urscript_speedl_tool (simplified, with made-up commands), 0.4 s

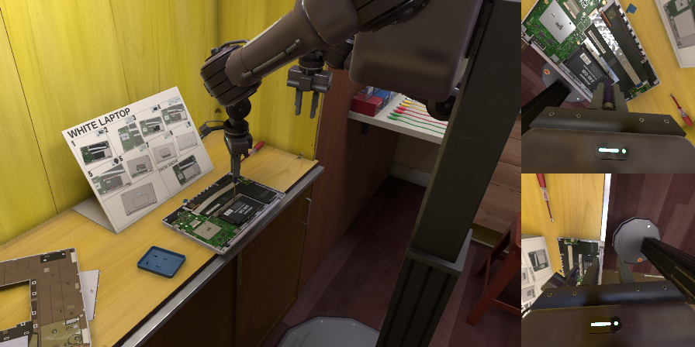R 149 454 1048, 0 100 1, 92 0 -38, 32. L -43 625 992, 0 100 0, -26 0 96, 15. Base. Camera 1501, 3 54 84, 100 -5 0

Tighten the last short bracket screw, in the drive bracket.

right: speedl(in_tool([0.000, 0.000, 0.000, 0.00, 0.00, 0.00]), a=5)
right: rq_move(181)
left: speedl(in_tool([0.001, -0.002, 0.000, -0.01, -0.01, 1.92]), a=5)
left: rq_move(255)
set_base([0.000, 0.000, 0.000])
